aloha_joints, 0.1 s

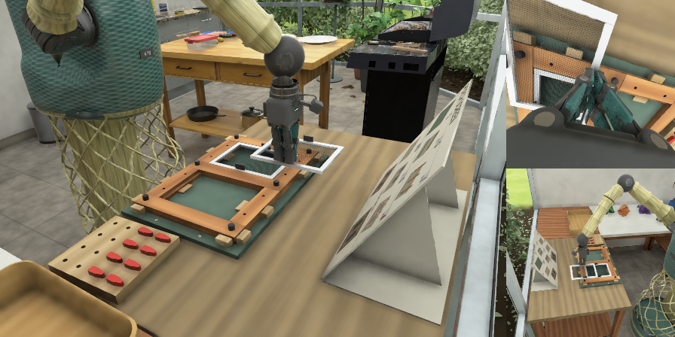R joints 128 16 19 93 -37 -44 30, 810 -205 88, 0 0 -100, -3 -100 0, 3. Torso joints 680. Base. Camera 1162 -937 493, -46 75 -48, 87 49 -5
[2.227, 0.276, 0.331, 1.625, -0.650, -0.760, 0.529, 0.03, 0.680, 0.000, 0.000, 0.000]

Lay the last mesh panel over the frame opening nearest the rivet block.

[2.277, 0.349, 0.274, 1.709, -0.689, -0.732, 0.504, 0.00, 0.681, 0.000, 0.000, 0.000]
